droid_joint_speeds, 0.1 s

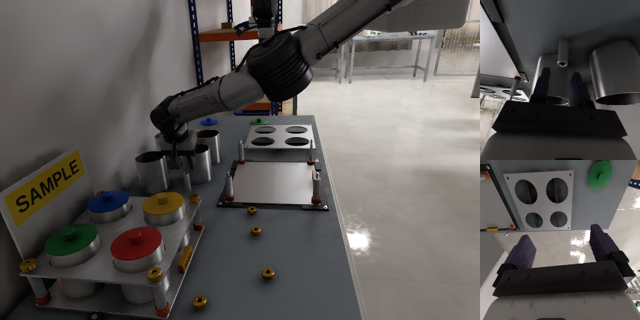R joints -42 119 15 137 82 -54 64, 331 -338 325, 0 0 -100, 0 -100 0, 94. L joints 57 16 -80 50 85 -62 109, 605 96 94, -5 -34 -94, 99 -15 0, 34. Torso joints 537. Base. Camera 421 908 471, 3 -91 -42, -100 0 -5

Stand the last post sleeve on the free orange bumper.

[0.00, 0.00, 0.00, 0.00, 0.00, 0.00, 0.00, 0.00, -0.03, -0.05, 0.01, -0.14, 0.01, 0.02, -0.10, 0.64, -0.001, 0.000, 0.000, 0.00]
